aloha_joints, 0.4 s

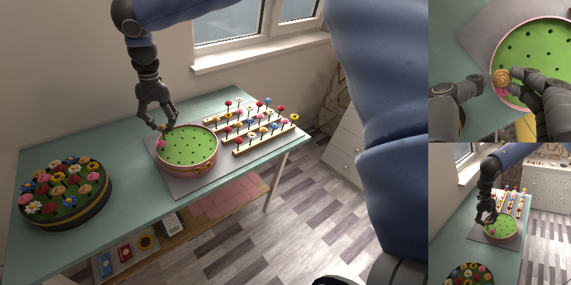R joints 119 19 -116 103 -68 23 -72, 746 -11 146, 0 0 -100, -43 -90 0, 26, tips 0 -24 176, 15 25 177, -15 24 178. Torso joints 574. Base. Camera 136 -28 595, 70 -22 -68, -30 -96 0
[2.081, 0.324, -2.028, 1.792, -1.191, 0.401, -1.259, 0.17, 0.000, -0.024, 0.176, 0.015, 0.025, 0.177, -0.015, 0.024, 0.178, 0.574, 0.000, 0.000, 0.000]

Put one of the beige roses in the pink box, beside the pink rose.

[2.042, 0.321, -2.054, 1.799, -1.156, 0.355, -1.249, 0.07, 0.000, -0.012, 0.172, 0.015, 0.014, 0.174, -0.015, 0.014, 0.174, 0.574, 0.000, 0.000, 0.000]
